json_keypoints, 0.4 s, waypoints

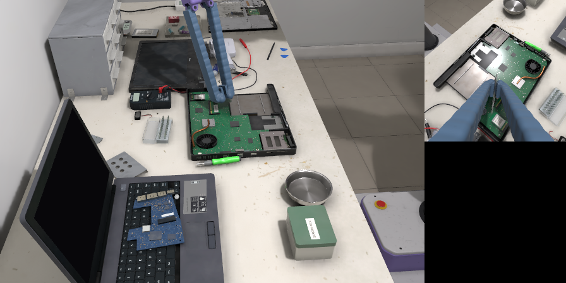R 851 -37 64, -22 34 -92, 85 53 0, 2. Camera 931 1051 748, -3 -78 -62, -100 6 -2
{"arm": {"points": [876.6, -77.6, 173.7, 841.4, -43.0, 63.7, 859.9, -31.4, 63.6]}}

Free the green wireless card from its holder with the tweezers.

{"arm": {"points": [875.4, -81.7, 172.2, 841.1, -46.6, 62.2, 858.0, -36.0, 62.2]}}
